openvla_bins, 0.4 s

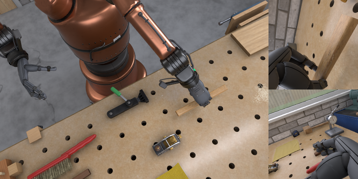R -283 -25 707, 93 29 21, -20 90 -38, 81, tips 13 -10 103, 18 89 104, 3 90 105, -11 90 102. L 253 39 795, 46 21 86, -47 -77 43, 10, tips 12 -21 105, 14 -52 106, 6 -37 57, -8 -34 51. Camera 826, -9 -42 -90

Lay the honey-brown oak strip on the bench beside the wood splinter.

128 128 128 128 128 128 255 128 128 128 128 128 128 128 128 128 128 128 128 72 87 154 128 128 128 0 128 127 128 128 129 127 128 128 127 128 127 127
